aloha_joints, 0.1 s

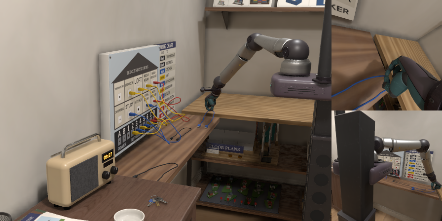R joints 53 86 20 54 92 -18 -108, 555 -489 44, -5 -4 -100, 63 -78 0, 0, tips 18 38 107, 20 52 108, 6 45 63, -10 42 57, -22 42 51. Torso joints 866. Base. Camera 58 1849 624, 31 -92 -24, -95 -32 1
[0.931, 1.504, 0.354, 0.942, 1.606, -0.319, -1.882, 0.00, 0.018, 0.038, 0.107, 0.020, 0.052, 0.108, 0.006, 0.045, 0.063, -0.010, 0.042, 0.057, -0.022, 0.042, 0.051, 0.866, 0.000, 0.000, 0.000]

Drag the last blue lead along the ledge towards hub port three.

[1.013, 1.357, 0.422, 1.112, 1.655, -0.277, -1.872, 0.00, 0.018, 0.042, 0.104, 0.020, 0.048, 0.106, 0.006, 0.045, 0.064, -0.010, 0.042, 0.058, -0.021, 0.041, 0.052, 0.866, 0.000, 0.000, 0.000]
